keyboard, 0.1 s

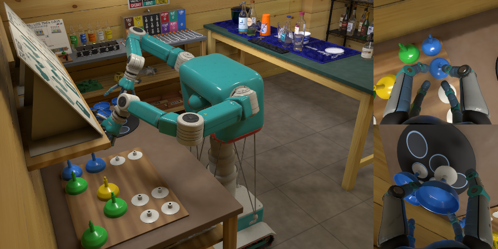R -369 727 1550, -46 88 -9, 18 -1 -98, 76, tips 0 -46 123, 76 0 122, 0 43 123, -78 0 121. L -387 733 1168, -63 77 -8, -63 -45 64, 36, tips 0 25 123, 25 0 123, 0 -25 123, -24 0 123. Base. Camera 871, -2 49 87, 100 5 0

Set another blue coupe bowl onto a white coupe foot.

R> a3 f2 w8 e1 x15 L> a4 f4 w3
